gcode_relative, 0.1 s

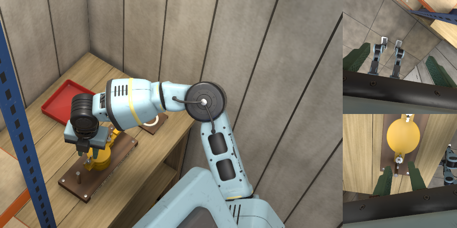R 523 -432 976, 1 0 -100, -100 -4 -1, 32. L 430 -40 1075, 0 0 -100, 0 -100 0, 110. Base. Camera 238 244 2231, 5 -57 -82, -97 -21 8

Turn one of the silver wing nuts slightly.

T1 G91 G1 X0.6 Y-0.1 Z-10.1 A0.0 B0.0 C0.0 S28.9
